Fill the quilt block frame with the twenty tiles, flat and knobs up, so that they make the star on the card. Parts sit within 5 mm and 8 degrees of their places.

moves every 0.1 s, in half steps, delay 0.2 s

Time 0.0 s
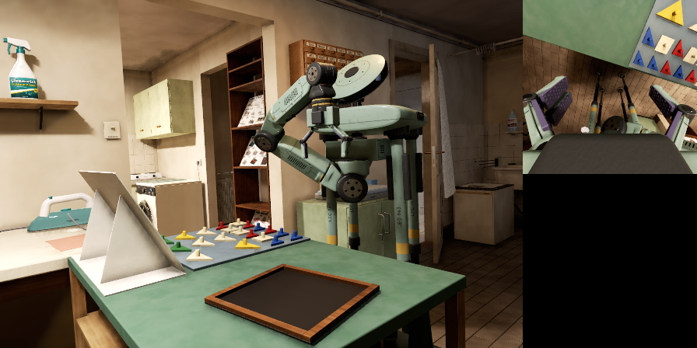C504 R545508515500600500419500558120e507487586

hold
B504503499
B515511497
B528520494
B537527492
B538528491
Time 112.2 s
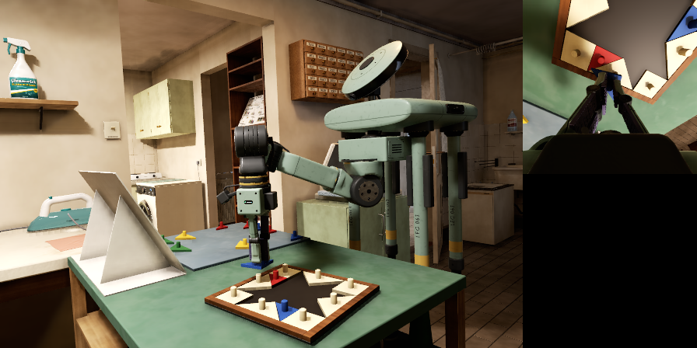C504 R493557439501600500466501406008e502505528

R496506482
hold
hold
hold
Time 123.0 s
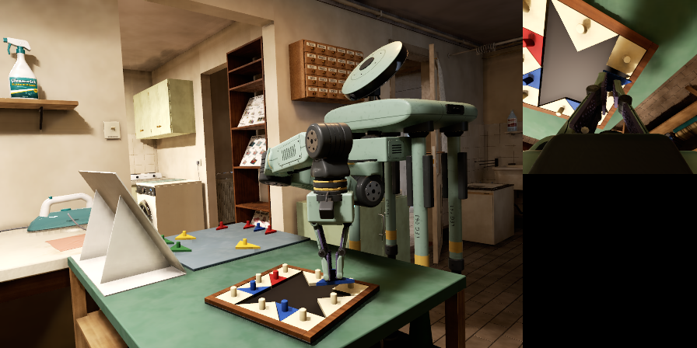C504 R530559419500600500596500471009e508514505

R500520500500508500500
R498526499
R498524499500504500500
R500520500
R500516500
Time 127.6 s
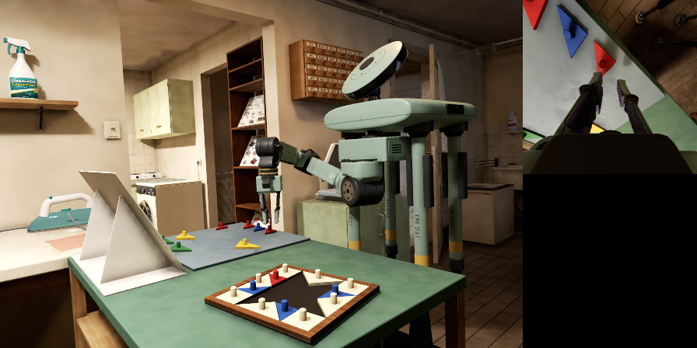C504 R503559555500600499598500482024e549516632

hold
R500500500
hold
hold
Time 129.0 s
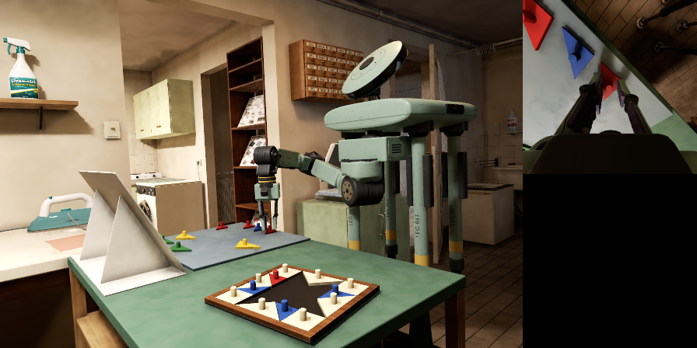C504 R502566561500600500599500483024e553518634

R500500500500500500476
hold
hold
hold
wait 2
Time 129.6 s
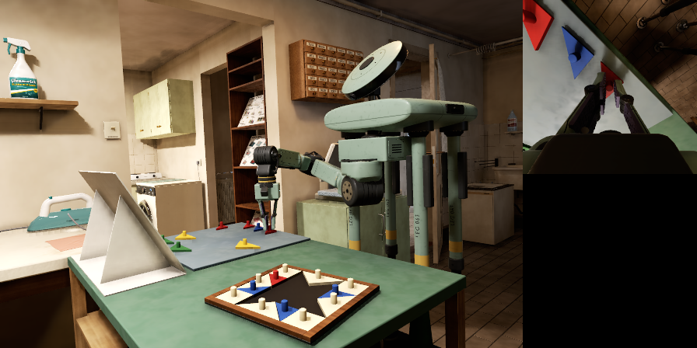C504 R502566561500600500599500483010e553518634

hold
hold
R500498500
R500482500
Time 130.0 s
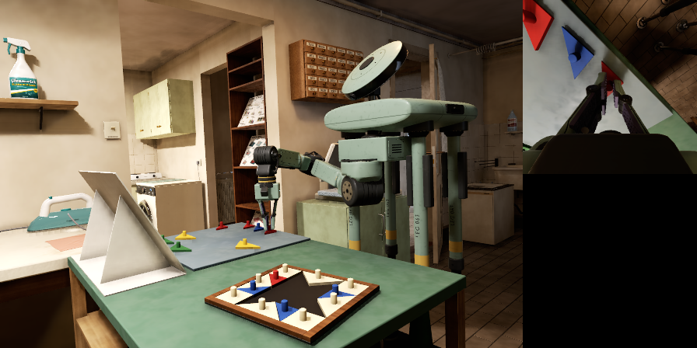C504 R502566561500600500599500483009e553518634

R501464498
R502460490500508500500
R504468478500518500500
R508480456500526500500
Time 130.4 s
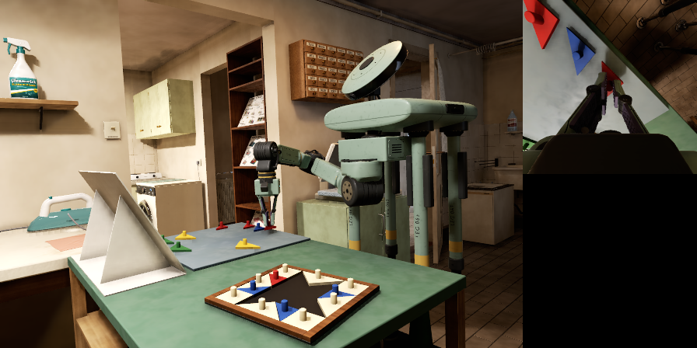C504 R502561560500600500598500482008e553516634

R515488431500532500500
R520494405500534500500
R523496387497534501500e421468443
R525498381497532501500e396500434
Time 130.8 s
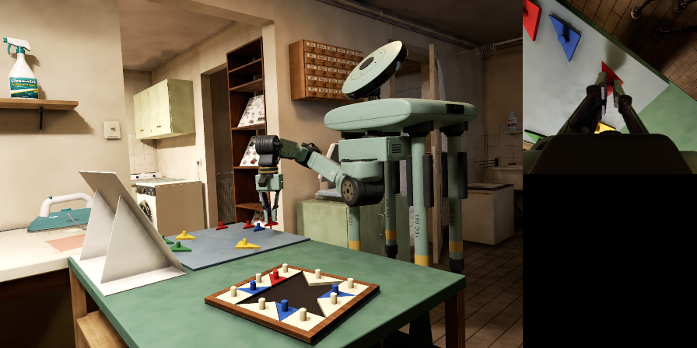C504 R505557549500600501593500463008e548508629

R525500379498532499500e392502422
R524500377498534499500e394500405
R526500377498534499500e400508397
R527502376497534501500e407508387
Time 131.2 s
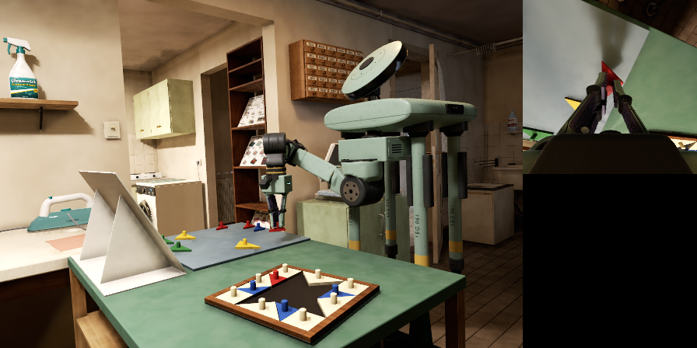C504 R510557521500600501580500439008e523503610

R524502379497532501500e423504380
R524500377497534501500e430510372
R525500379498534499500e447504372
R525500381500532500500e462498371
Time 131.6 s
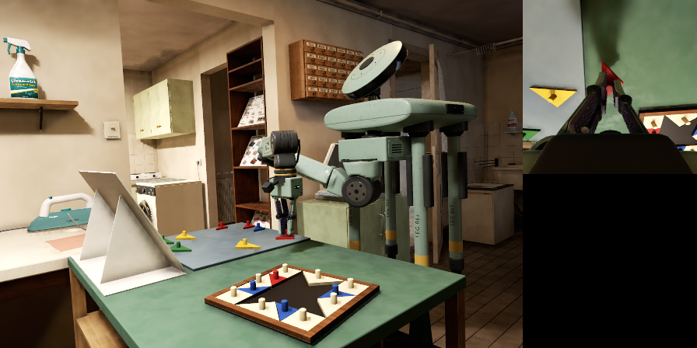C504 R515557498500600500565500424008e509504591

R524500379499532502500e471504370
R524500377497534501500e485500373
R524500379497534501500e497496375
R524498379497534501500e500514374
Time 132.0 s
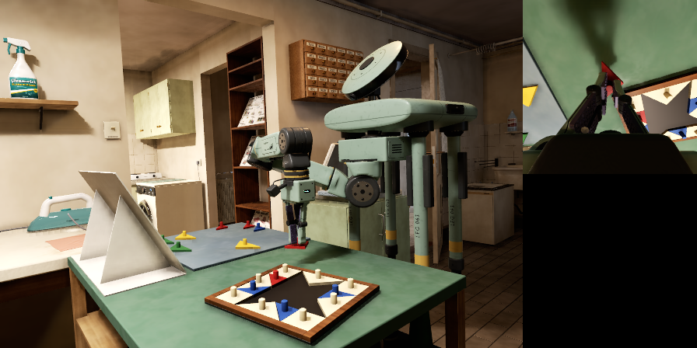C504 R520557472500600501545501411008e499504562

R524500379497534501500e510516376
R521506386499532502500e521506391
R519508396499532502500
R513510419497530501500
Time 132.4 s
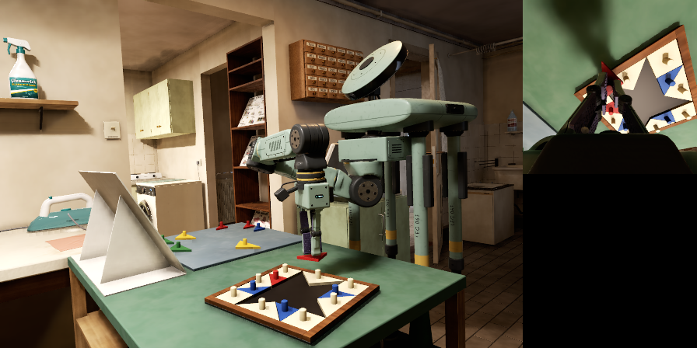C504 R526557446500600501522501402008e499506535

R507512445497524501500
R502508473497514501500
R499502491
hold
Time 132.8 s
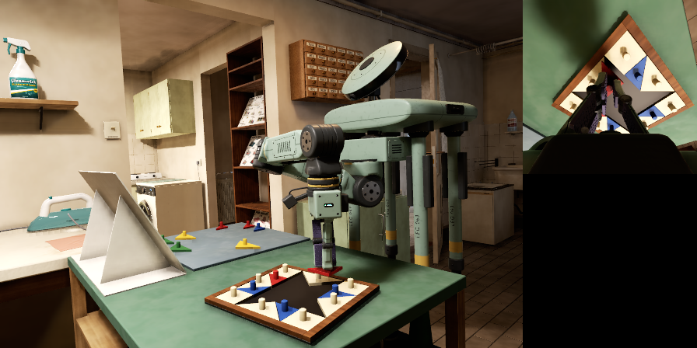C504 R529559431500600501503501400008e505506518

hold
hold
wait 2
R500510500500496500500
R500520500500492500500
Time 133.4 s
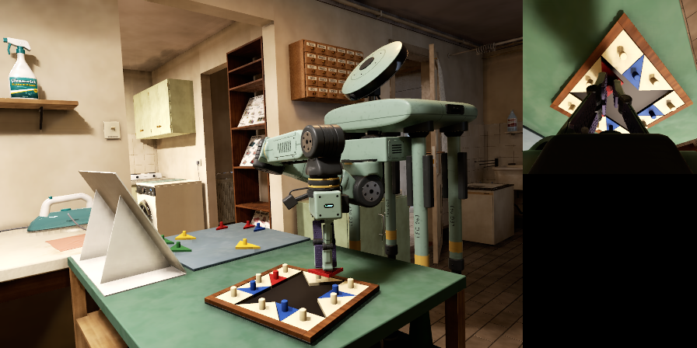C504 R529559431499600500502500400008e505506517

R500526500500492500500
R500524500500494500500
R500522500
R500518500
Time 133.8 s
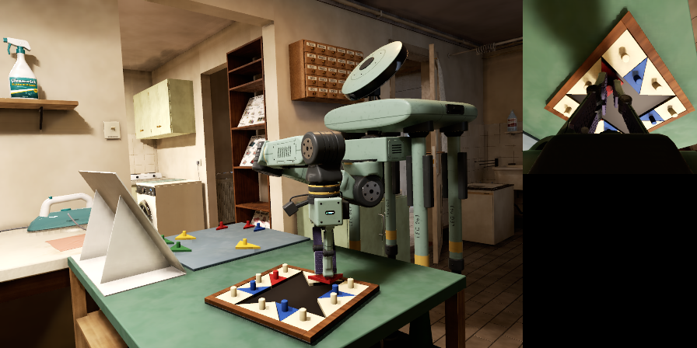C504 R529563431499600500507500400008e504507517

R504512501
R508506503
hold
R502502501
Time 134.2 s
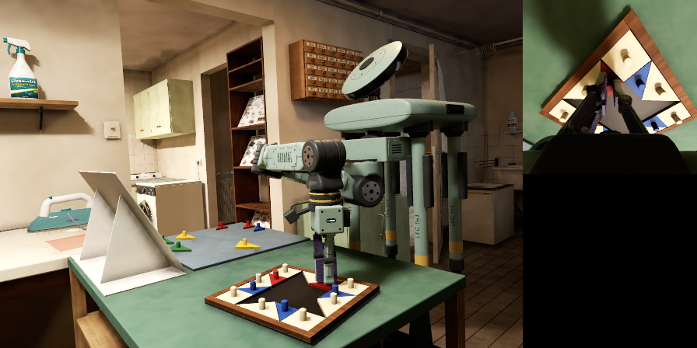C504 R529566431499600500507500400008e504509517

hold
hold
R500502500500500500515
hold
hold
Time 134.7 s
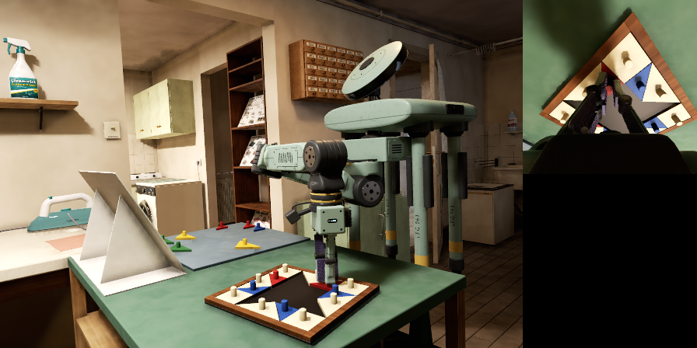C504 R529566431499600500507500400008e504509517

hold
hold
hold
R500490500
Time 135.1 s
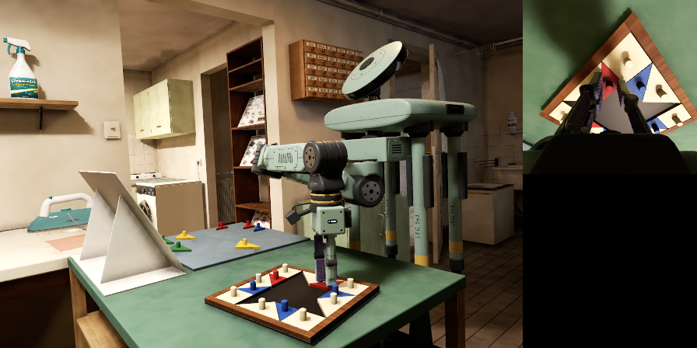C504 R530567431499600500507500400024e504509518

R500472500
R498464506
R493466514
R484476531
R475484550
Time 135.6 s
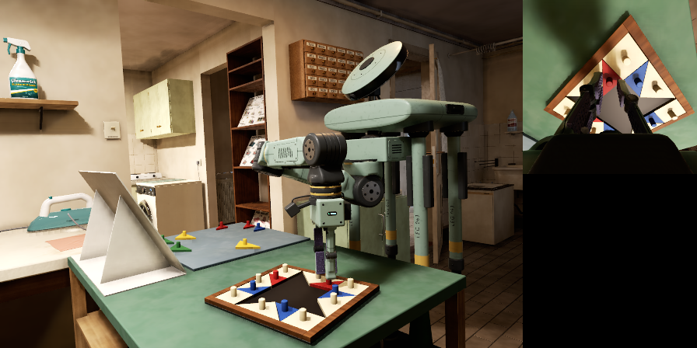C504 R529562431499600500507500400024e504507518

R463492576
R453496598
R448498611e474508616
R447500615
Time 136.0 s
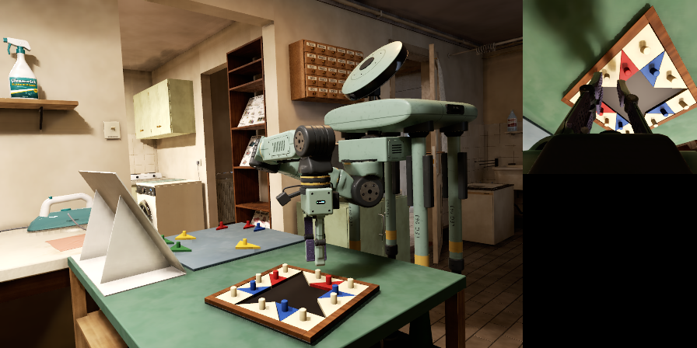C504 R523558444499600500507500400024e500504535

R445502614
R445500614
R448500613
R445500614
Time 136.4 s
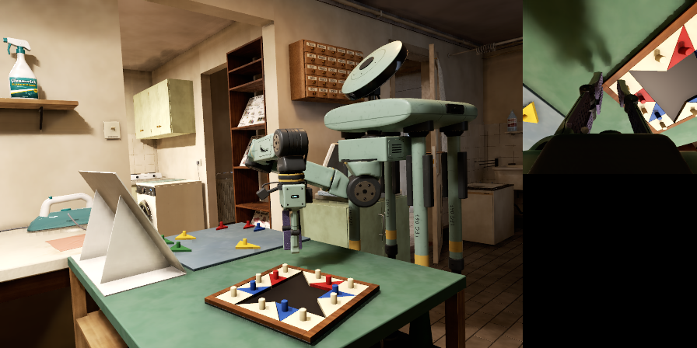C504 R513558466499600499507499400024e498506555

R445500614e521526610
R446500610
R445502614
R446500612503500499500
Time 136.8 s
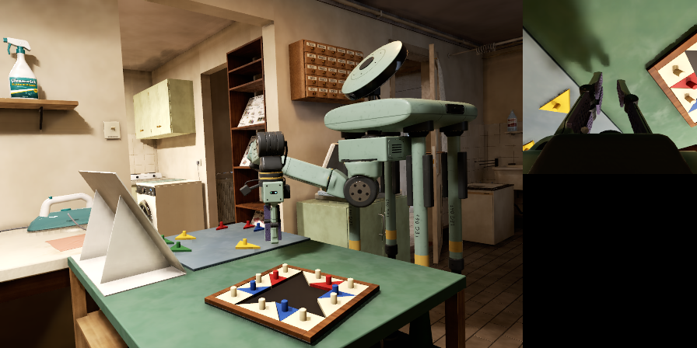C504 R502558489499600499507499400024e501510579

R446500612e554500590
R446500612e561492584
R448500613e558502575
R445500614e554512567
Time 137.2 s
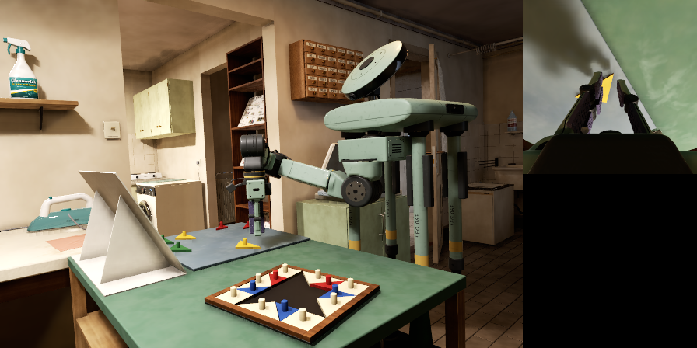C504 R491558514500600500507500400024e510514600

R446500612e560488556
R445500614e559486549
R447500615e552500545
R446502610500500500500
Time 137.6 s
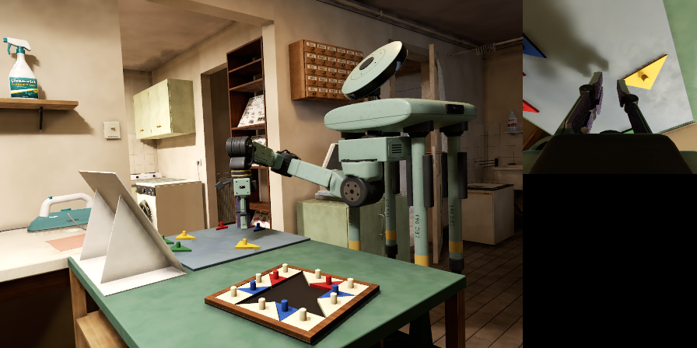C504 R480558537500600500507500400024e523514615

R445502614
R446500612e534486519
R449500609e529480513
R453504600
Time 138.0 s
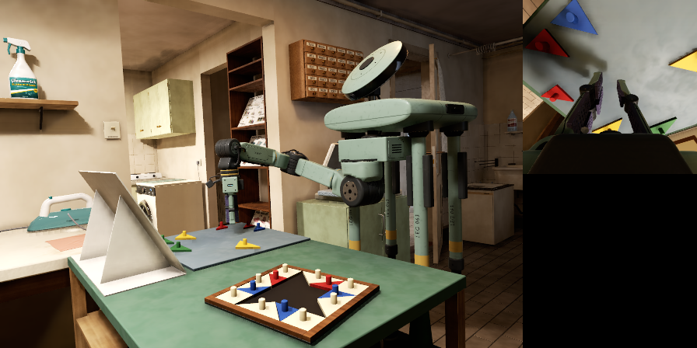C504 R468558562500600499507499400024e532516623

R458510585
R468512563
R480510537
R490506515
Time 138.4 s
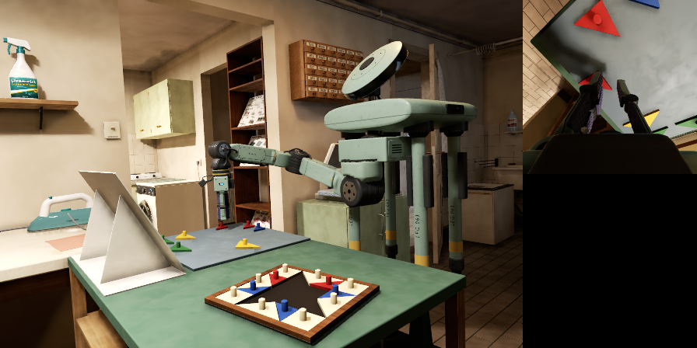C504 R459559583501600499507499400024e537514625

R497500501
hold
hold
hold
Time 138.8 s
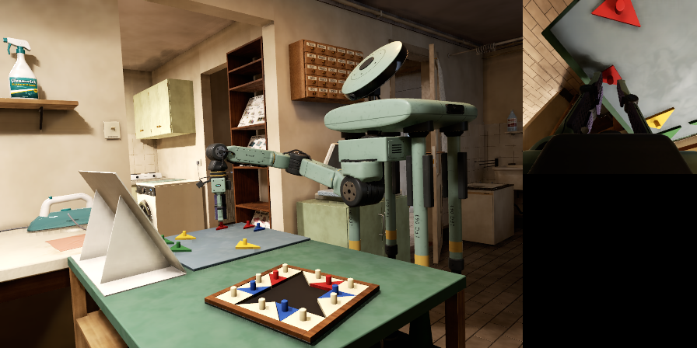C504 R456560588500600500507500400024e537515626

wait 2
R500514500
R500528500
R500530500
R500520500
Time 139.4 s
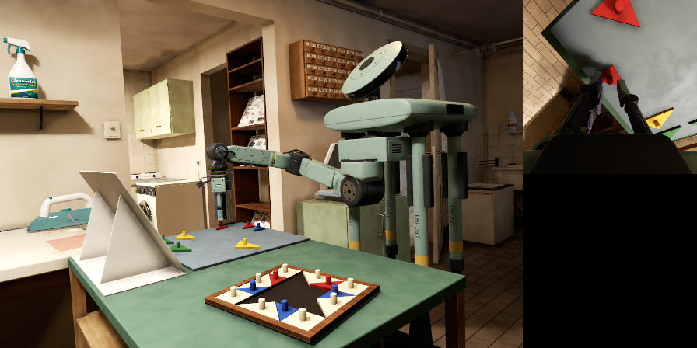C504 R456561588500600500507500400024e537516626

R502512501
hold
hold
hold
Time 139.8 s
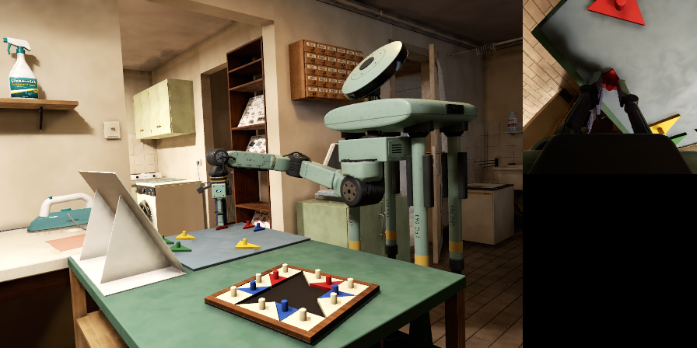C504 R456566588500600500507500400024e537518627

R500500500500500500476
hold
hold
hold
hold
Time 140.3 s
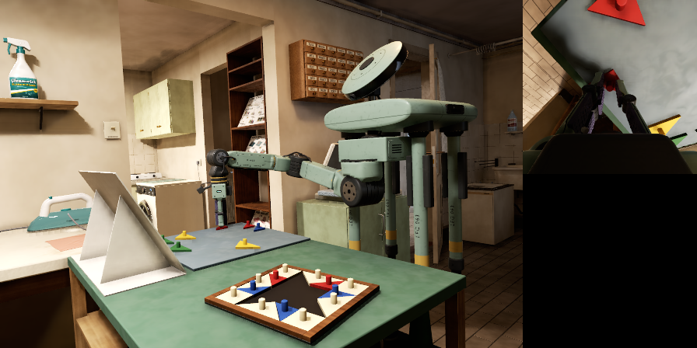C504 R456566588500600500507500400011e537518627

hold
hold
hold
R500490500
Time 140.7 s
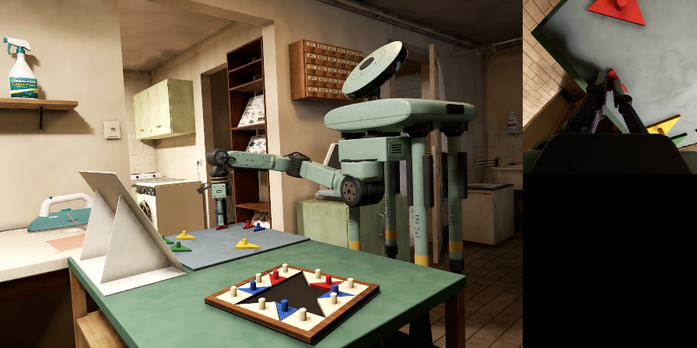C504 R456566588500600500507500400009e537518627

R500472500
R500462494500494500500
R502464484500486500500
R506472466500478500500
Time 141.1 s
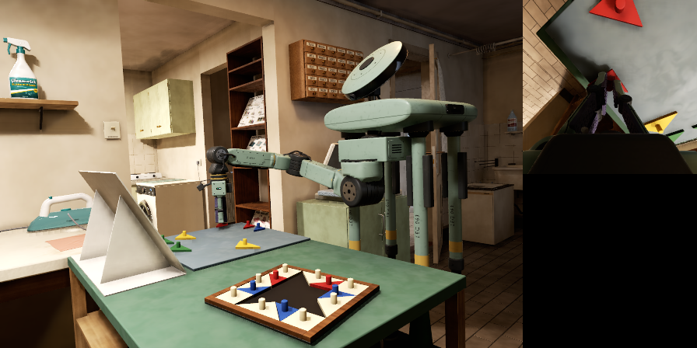C504 R456562588500600500508500400008e537517626

R513482443501472498500
R518492417501468498500
R522496393500466500500
R525498379500466500500
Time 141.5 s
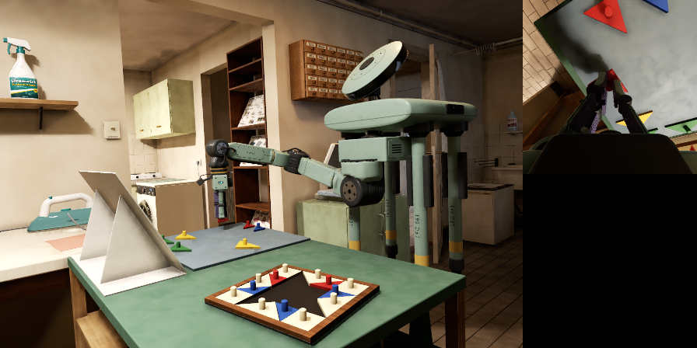C504 R458557579500600500525500403008e535514624

R527500376498466499500
R527500376498466499500
R526500377498468499500
R527500376498468499500
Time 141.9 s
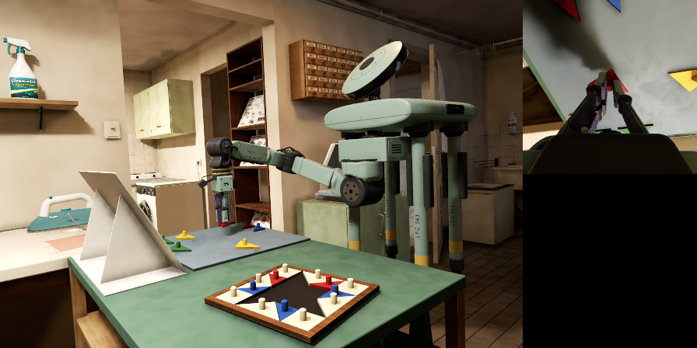C504 R463557554500600501548500412008e527512618

R527500376500468500500
R526500377500466500500
R525500379498466499500
R526500377498468499500
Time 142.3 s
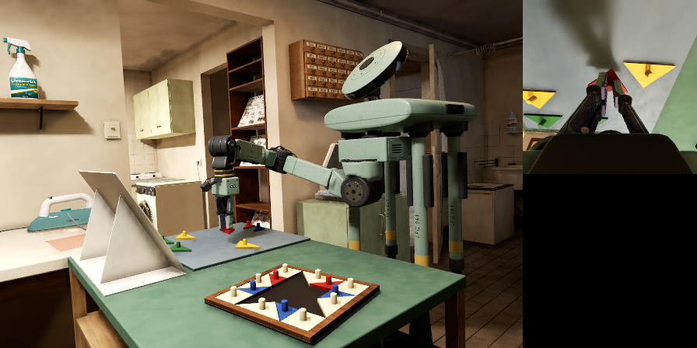C504 R469557527500600501568501426008e515511605

R526500377497468501500
R527500376497466501500
R527500376500466500500
R525500375500468500500
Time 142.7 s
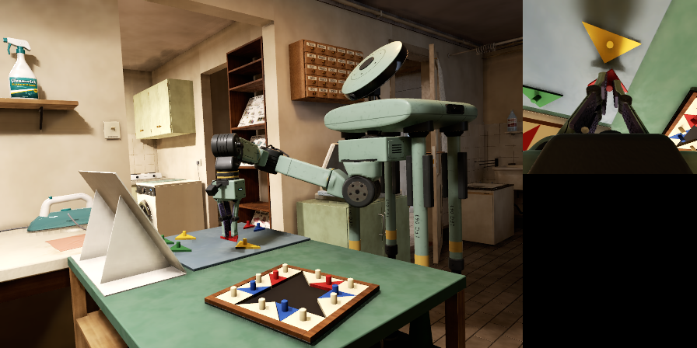C504 R474557501500600500584500445008e505510588

R524500377497468501500
R527500376497466501500
R526500377497466501500
R525500379497468501500
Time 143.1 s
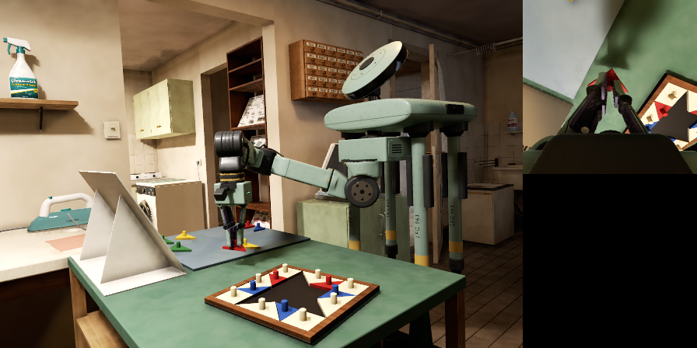C504 R480557475501600501594500467008e498509565

R526500377497468501500
R525500375499468502500
R524500377499468502500
R523502385497468501500
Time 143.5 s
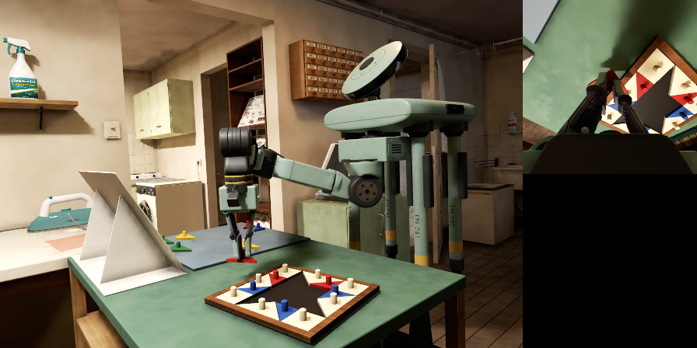C504 R485557448501600501600499491008e497510540

R522506389497466501500
R518510406497468501500
R513512430499474502500
R506510460499482502500
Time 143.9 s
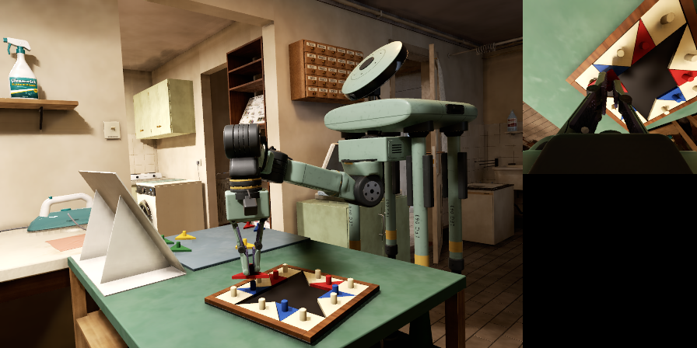C504 R490557424501600501599499515008e504512514

R502506484
hold
hold
hold
